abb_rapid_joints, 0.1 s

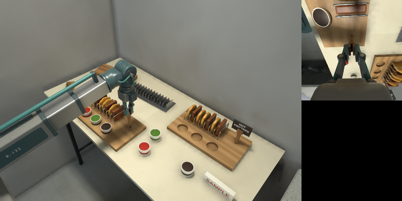R joints 5 100 101 101 0 -100 -96, 700 -55 909, 0 0 -100, 100 2 0, 15. Torso joints 531. Base. Camera 224 -673 1636, 54 54 -65, 70 -71 0
MoveAbsJ [4.8,100.0,101.1,101.1,0.1,-100.0,-96.1], vmax, fine, tool0;
g_MoveTo 15.3;
Set_torso [530.8];
Set_base [0.0,0.0,0.0];

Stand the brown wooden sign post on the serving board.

MoveAbsJ [4.8,99.7,100.7,100.7,0.0,-99.6,-96.1], vmax, fine, tool0;
g_MoveTo 8.6;
Set_base [-0.2,0.0,0.0];
